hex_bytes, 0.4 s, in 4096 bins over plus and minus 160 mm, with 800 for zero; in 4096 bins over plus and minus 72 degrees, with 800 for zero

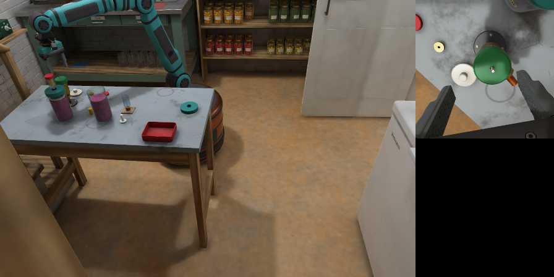R -801 664 1473, 1 100 0, -57 1 -82, 76. Base. Camera 1674, -4 62 78, 100 6 0

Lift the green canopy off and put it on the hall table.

7FB84E8168008008004ED800800800
